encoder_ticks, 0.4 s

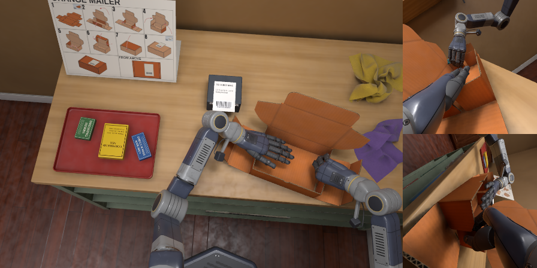R joints 41 53 -61 85 74 -65 -84, 591 -115 903, 61 7 -79, -11 99 0, 1, tips 15 38 125, 20 55 126, 3 53 124, -13 51 122, -29 49 109. L joints 22 49 -32 59 80 -91 -66, 548 86 869, -9 -34 -94, -16 93 -33, 29, tips 55 -104 74, 27 -144 97, 4 -154 102, -18 -145 97, -40 -123 85. Torso joints 530. Base. Camera 191 168 1941, 32 12 -94, 37 -93 1
2512,2655,1358,3011,2887,1303,1088,1,15,38,125,20,55,126,3,53,124,-13,51,122,-29,49,109,2301,2607,1684,2724,2959,1016,1298,29,55,-104,74,27,-144,97,4,-154,102,-18,-145,97,-40,-123,85,530,0,0,2048

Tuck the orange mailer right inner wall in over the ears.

2506,2711,1371,3044,2908,1271,1155,32,15,20,124,20,74,125,3,70,124,-13,70,122,-29,71,109,2296,2606,1683,2703,2961,1013,1294,29,56,-103,74,27,-144,97,4,-154,102,-18,-145,97,-39,-123,85,529,0,0,2048
